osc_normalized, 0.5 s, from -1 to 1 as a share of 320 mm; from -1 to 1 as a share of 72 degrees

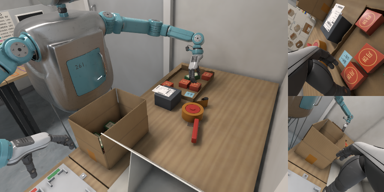R 404 -390 204, 1 19 -98, 14 97 19, 96, tips 15 -12 123, 21 106 124, 4 106 125. L 523 470 90, 26 17 -95, -1 99 17, 65, tips 15 -7 125, 21 -86 126, 4 -87 125. Base. Camera 842 -489 645, -50 65 -57, 82 57 -6

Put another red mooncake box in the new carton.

[0.000, 0.000, 0.000, 0.000, 0.000, 0.000, -1.00, 0.000, 0.000, 0.000, 0.000, 0.000, 0.000, 0.000, 0.000, 0.000, 0.002, 0.002, -0.083, 0.000, 0.000, 0.000, -0.38, 0.000, 0.003, 0.000, 0.000, 0.000, 0.000, 0.001, -0.001, 0.003, 0.000, 0.000, 0.000]
